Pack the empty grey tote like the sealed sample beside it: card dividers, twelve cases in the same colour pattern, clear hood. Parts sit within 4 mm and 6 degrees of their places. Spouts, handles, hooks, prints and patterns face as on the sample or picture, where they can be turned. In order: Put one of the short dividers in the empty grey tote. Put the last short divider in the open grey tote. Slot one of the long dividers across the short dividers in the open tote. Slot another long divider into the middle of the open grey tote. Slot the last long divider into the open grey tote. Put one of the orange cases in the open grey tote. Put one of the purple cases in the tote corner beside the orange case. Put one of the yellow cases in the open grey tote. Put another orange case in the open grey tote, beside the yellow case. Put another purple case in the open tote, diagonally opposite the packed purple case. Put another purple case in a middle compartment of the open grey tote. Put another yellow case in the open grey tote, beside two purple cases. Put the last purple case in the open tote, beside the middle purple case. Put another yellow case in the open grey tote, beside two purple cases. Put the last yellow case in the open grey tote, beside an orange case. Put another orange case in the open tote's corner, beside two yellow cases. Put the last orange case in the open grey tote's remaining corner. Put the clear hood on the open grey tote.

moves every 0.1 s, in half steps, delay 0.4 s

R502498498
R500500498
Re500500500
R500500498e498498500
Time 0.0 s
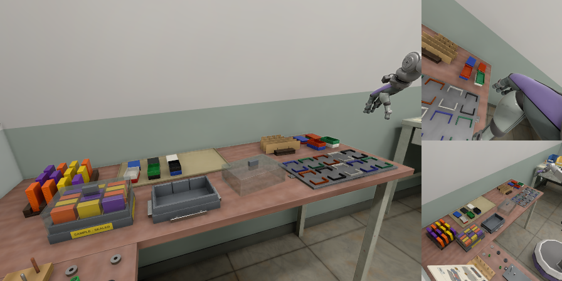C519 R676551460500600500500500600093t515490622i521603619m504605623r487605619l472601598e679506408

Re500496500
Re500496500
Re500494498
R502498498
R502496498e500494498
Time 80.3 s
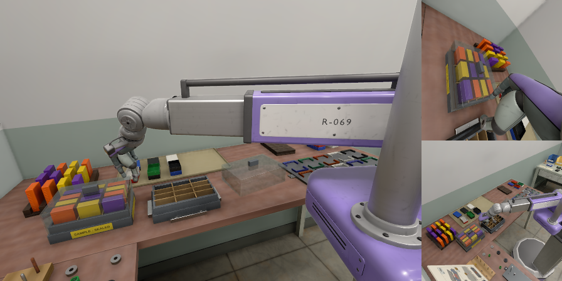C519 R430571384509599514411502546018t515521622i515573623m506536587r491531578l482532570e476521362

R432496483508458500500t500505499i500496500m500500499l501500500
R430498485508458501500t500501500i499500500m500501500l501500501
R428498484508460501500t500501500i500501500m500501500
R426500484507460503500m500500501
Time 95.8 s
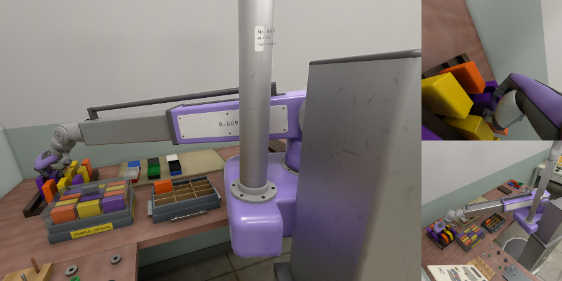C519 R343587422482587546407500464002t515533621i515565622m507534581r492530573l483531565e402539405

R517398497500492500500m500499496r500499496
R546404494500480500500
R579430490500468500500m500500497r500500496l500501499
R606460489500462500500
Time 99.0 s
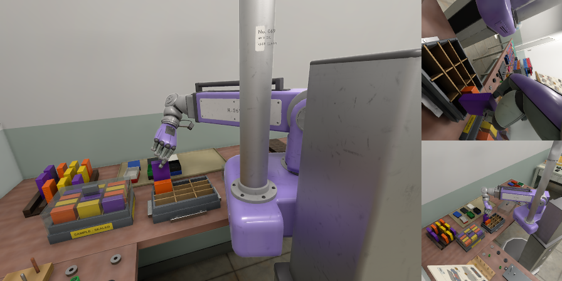C519 R453572407452587485530500404001t515533621i515565622m507532570r492529564l483531557e485526423

R497516514486500497500
R499510506
R502512500
R504518499
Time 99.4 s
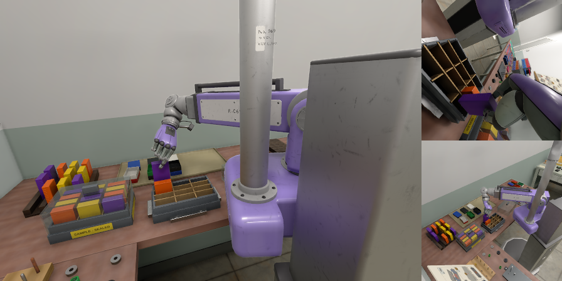C519 R453574408453586481529495405001t515533621i515565622m507532570r492529564l483531556e484529426

R502530500
R502536500
R502540500
R502536498
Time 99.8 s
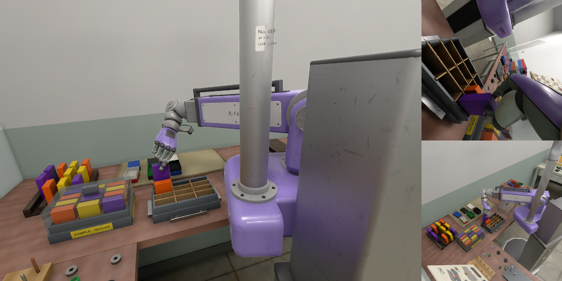C519 R453577408454586478530492405001t515533621i515565622m507532570r492529564l483531556e484532428

R502530498
R502522498t500507498i501493499
R502516498t500502499i500498499
R502510498t500499500i500500499r500500501
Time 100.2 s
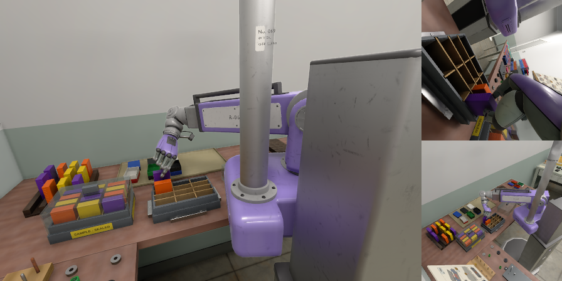C519 R453585408454586478530492405001t515533621i515565622m507532570r492529564l483531556e484538428

R502504502i500501500r500500501
R501498504t500499500r500500499
R501498506i500501500r500500499
R499498506t500497500i500502500
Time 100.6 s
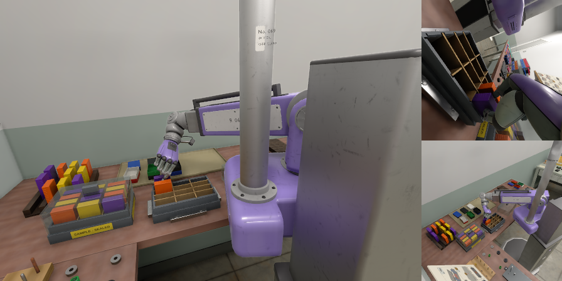C519 R453589408454586478530492405003t514531622i515566622m507532570r493529565l483531557e484541428

hold
Ri500502500
R502498500
hold
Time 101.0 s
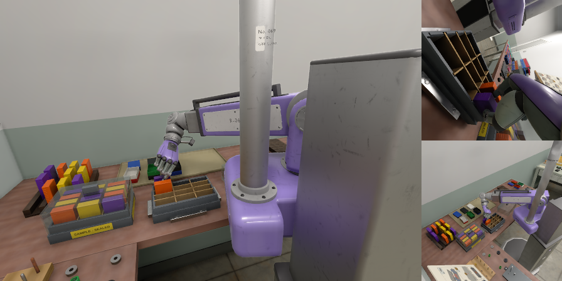C519 R453589409454586478530492405005t514530621i515568622m507532570r493529565l483531557e483541429

Rt501497500m500501504r499500503l499500504
R502486500t501496500i500501500m500501507l499500505
R502464500m499503512r499501509l500501509
R491446502500506500500m499504513r499502511l500502511
R472438507502518500500t500502500i500501500
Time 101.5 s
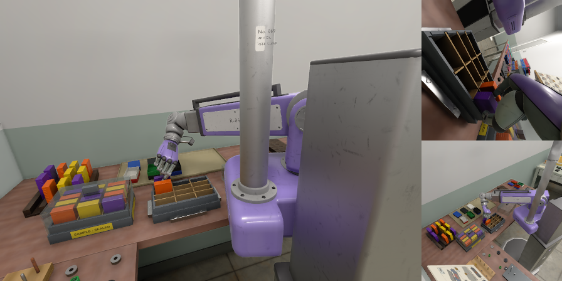C519 R453589409454586478530492405008t514528621i515570622m507532570r493529565l483531557e483541429

R444446516502528500500t500507499i500496500m500501503r500501501l500501503
R418464525502534502500t500499500i500500501m500501502r500501501l500500502
R400484532502538502500t500499500i500501500m500500501
R394494533502540502500t500496501i500501500
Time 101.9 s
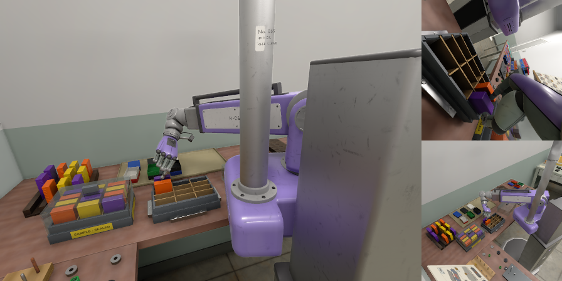C519 R451582410454586480527492404014t515525621i515571622m506535584r491530576l482532567e483534429

R394496533502542500500
R399498530502542502500
R403498531502542502500
R405498529504542503500
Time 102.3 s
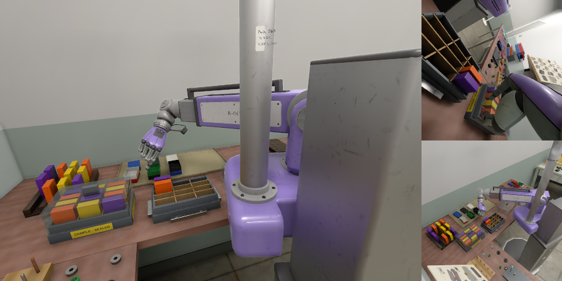C519 R435576415450586492505494400013t515526621i515572623m506536586r491532578l482532570e474530431

R403498531504542501500
R405500529504542501500
R405500529502542500500
R405500529502542500500
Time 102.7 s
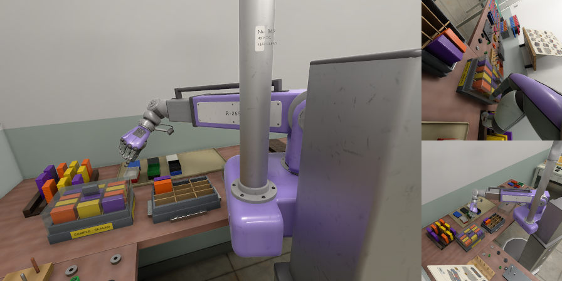C519 R416575422450587506479494402014t515525622i515571623m506536587r491532579l482532570e463530431

R403498529504542501500
R401498528504542501500
R401498530504542501500
R400500532502542500500
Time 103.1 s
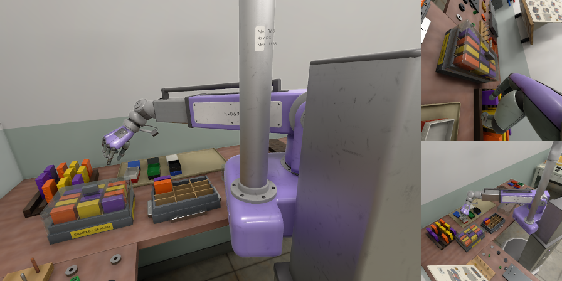C519 R397576428455587520453496412014t515525622i515571623m506536587r491532579l482532570e450529430

R396500533502542500500
R392500533502542500500
R392500533504540501500
R396502531504536501500
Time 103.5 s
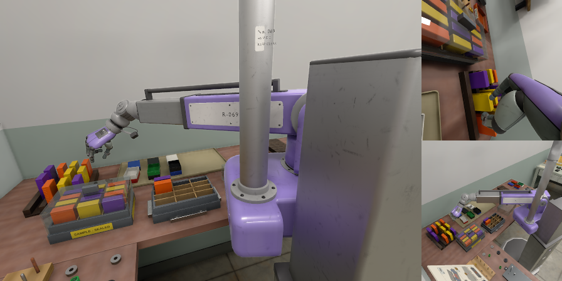C519 R379576434463587533431498428014t515525622i515571623m506536587r491532579l482532570e434529428

R409510528502532500500
R431522522502526500500
R457526514502518500500
R480516507
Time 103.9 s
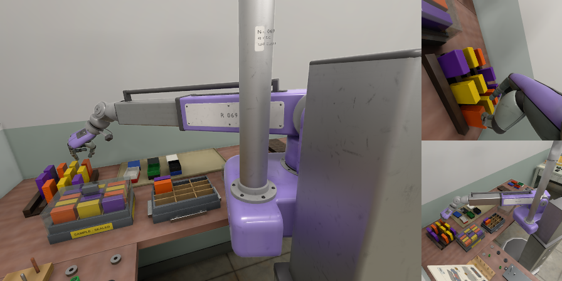C519 R356576441475587543413499451014t515525622i515571623m506536587r491532579l482532570e415529426

hold
R502500500
hold
hold
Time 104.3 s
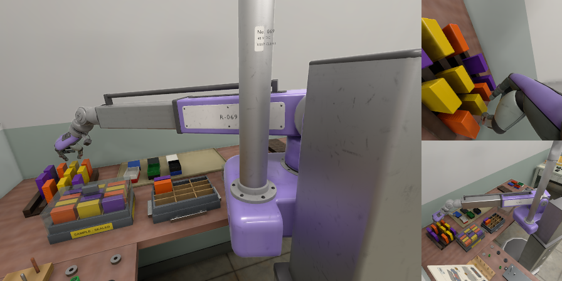C519 R346580445481587546407500463014t515525622i515571623m506536587r491532579l482532570e404532425

hold
R502510502
R500522502
R500532502
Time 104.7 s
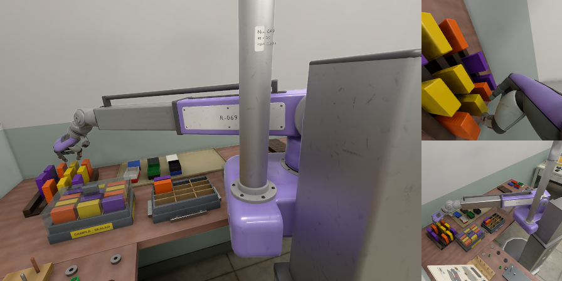C519 R346580445481587546407500463014t515525622i515571623m506536587r491532579l482532570e404533425

R502532500t500502500
R502524500t500506500i500497500
R502516500
Rt500505500i500497500
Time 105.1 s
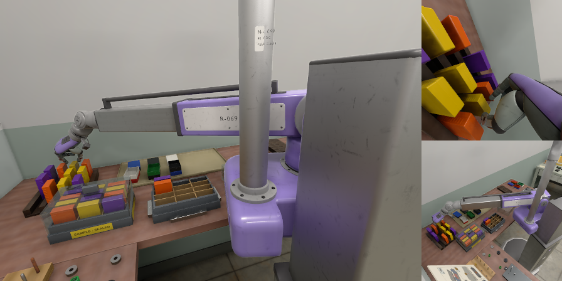C519 R346584445481587546407500463014t515525622i515571623m506536587r491532579l482532570e404536425

Rt500504500i500496500
Rt500504500i500496500
Rt500499500i500498500
Rt500504498i500496499r500499499
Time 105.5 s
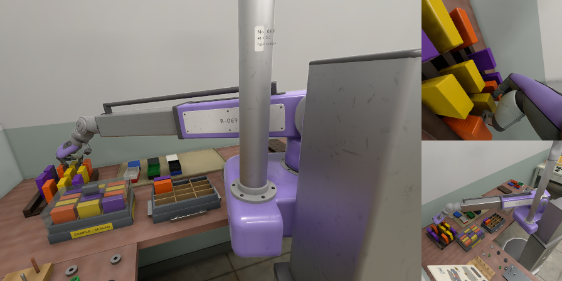C519 R346588445481587546407500463007t515530622i516568623m506536586r491532579l482532570e404540425

Rt501509497i501492499m500499496r500499496l501500497
Rt501513496i501489498m500498496l502499496
R502492500m500498496r500499496
R502480500t501513496i502488498m500498496r500499496l502499496
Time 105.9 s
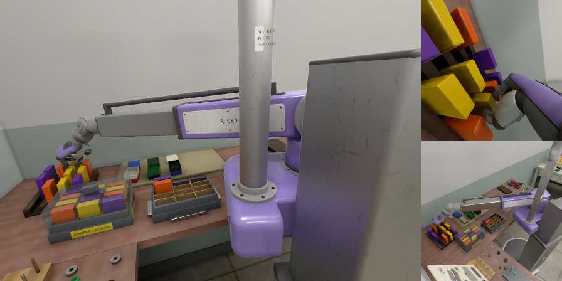C519 R346588445481587546407500463005t515531622i515566623m506536586r491532578l482532570e404540425

R502460500m500498496r500499496l501499496
R502440498m501499496r500499496l501499496
R502418498500502500500m501499496r500499496l501500496
R502400498m500499496r500499496
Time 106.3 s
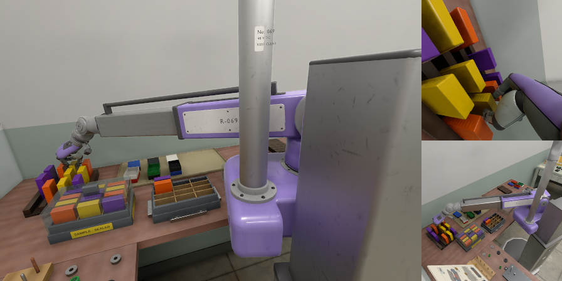C519 R346587445481587546407500462002t515532622i515564622m506534582r492530574l483531566e404539426

R518396499500510500500m500499496r500499496l500500498
R549408501500524500500m500499496r500499496l500500498
R582438499500536500500
R602468499500542500500i501490498m500500497r500500496l500501499
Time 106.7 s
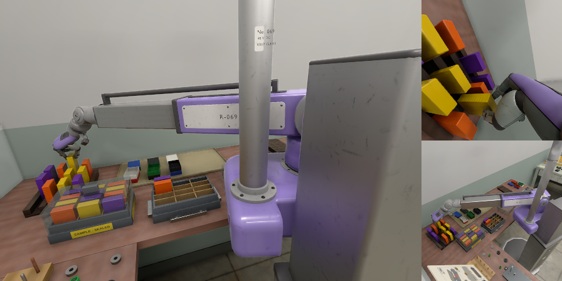C519 R346570445482587546407500463001t515532622i516564623m507532576r492529569l484530560e404527425

R612494501500544500500
R612504501500544500500
R608506500500544498500m500501498r500500497l501500500
R602508499500544498500
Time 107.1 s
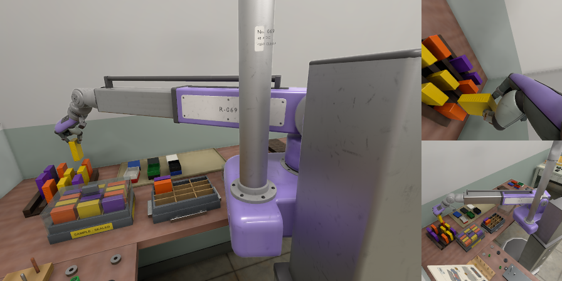C519 R359560445491587549402500482001t515532622i516564623m507532572r492528567l483530558e414515419

R602508501502546498500
R600510500502546498500
R600510500500546498500
R597510502500544500500
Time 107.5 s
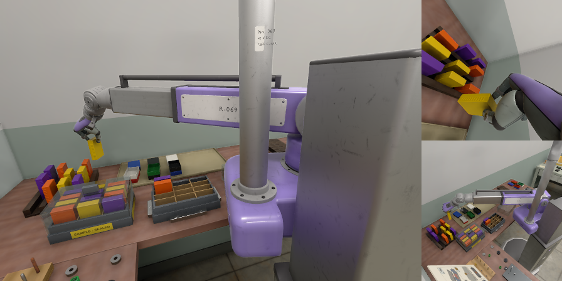C519 R380561445505587549401500511002t515532622i516564622m507533570r492528565l483531557e429516412

R597510502500544500500
R597510502500544498500
R597512502500544498500
R599512502500546498500
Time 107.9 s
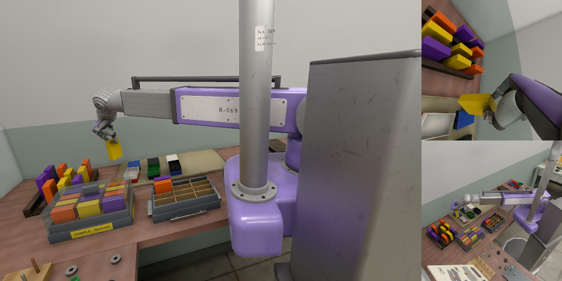C519 R399563445519587546408499539002t515532622i516564622m507533570r492528564l483531556e440518406

R601512503500546498500
R601510503500544498500
R605510503498544498500
R607512504498544498500
